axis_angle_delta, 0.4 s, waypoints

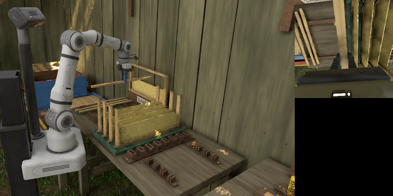R 468 256 291, 0 0 -100, 28 -96 0, 22. Base. Camera 65 -1247 748, 33 88 -34, 94 -34 3

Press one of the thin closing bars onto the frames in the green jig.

position: 4.6 -14.9 1.1; rotation: -0.95 -0.19 -0.25 0.4; gripper: 0.0
base: 0.0 0.0 0.0
